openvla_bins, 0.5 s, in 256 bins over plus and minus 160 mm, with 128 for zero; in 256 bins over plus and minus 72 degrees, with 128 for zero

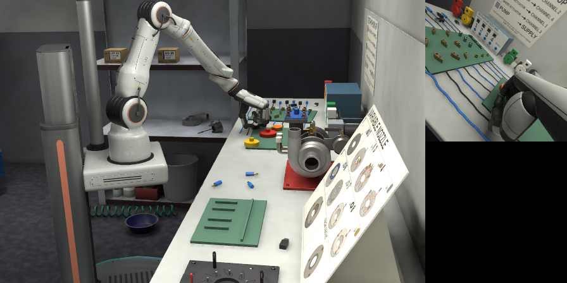R 190 -50 2238, 9 95 29, 100 -9 0, 0, tips 24 50 154, 26 78 156, 9 61 100, -14 57 89, -30 57 80. Base. Camera 1450, -3 -95 -30

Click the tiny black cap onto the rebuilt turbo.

128 118 125 128 128 128 0 128 129 128 128 127 129 128 128 123 128 129 123 127 129 125 128 128 128
